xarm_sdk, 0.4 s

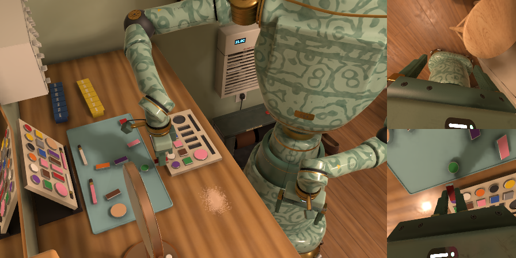R 425 -361 858, 0 0 -100, -78 -62 0, 17. L 346 59 686, 0 0 -100, 0 -100 0, 110. Base. Camera 1029 -32 1651, -67 -25 -70, -36 93 1
right.set_servo_cartesian([424.7, -361.4, 857.9, -180.0, -0.3, -51.4])
right.set_gripper_position(134)
left.set_servo_cartesian([345.7, 59.4, 686.4, -180.0, 0.1, 0.0])
left.set_gripper_position(850)
base.move(0.0, 0.0, 0.0)

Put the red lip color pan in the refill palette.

right.set_servo_cartesian([341.5, -322.0, 852.7, -180.2, 0.2, -48.5])
right.set_gripper_position(113)
left.set_servo_cartesian([345.8, 59.3, 686.5, -179.9, 0.1, 0.0])
